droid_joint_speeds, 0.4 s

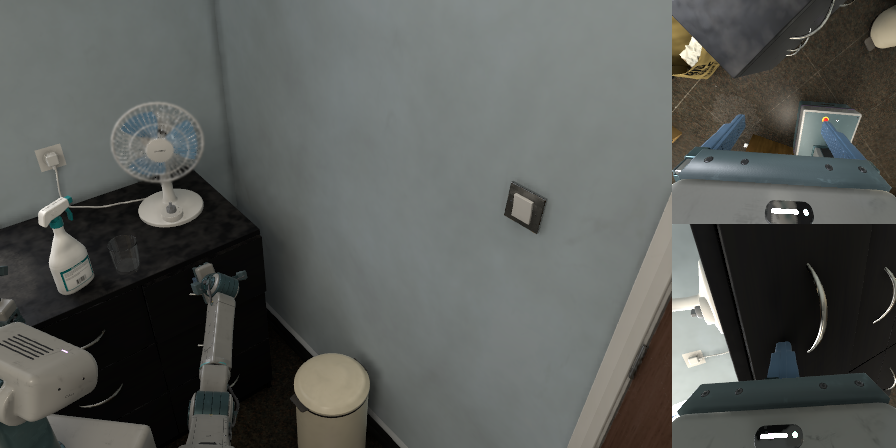R joints 51 -16 52 -152 54 -133, 871 64 173, 62 61 -48, -34 -34 -87, 0. L joints -17 144 122 132 -49 24, 450 379 318, 0 0 -100, 0 -100 0, 110. Torso joints 504. Camera -401 -511 1369, 80 10 -59, 13 -99 1

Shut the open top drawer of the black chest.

[0.12, -0.01, -0.25, 0.06, -0.13, -0.05, 1.00, -0.01, 0.00, -0.01, 0.00, 0.00, -0.01, 0.00, 0.000]
